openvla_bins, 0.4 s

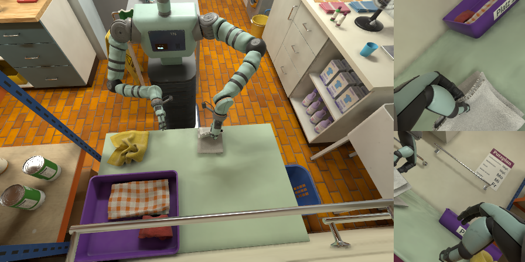R -169 -26 948, 25 93 28, 6 27 -96, 63, tips 12 1 105, 18 77 105, 3 77 105. L 75 14 914, -16 30 94, 0 -95 31, 2, tips 12 -30 105, 16 -44 104, 3 -45 104. Base. Camera 1716, 1 -50 -86

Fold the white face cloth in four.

128 128 128 128 128 128 200 128 128 128 128 128 128 128 128 128 128 140 129 140 127 128 0 128 128 128 128 128 128 128 128 128 128 128 128
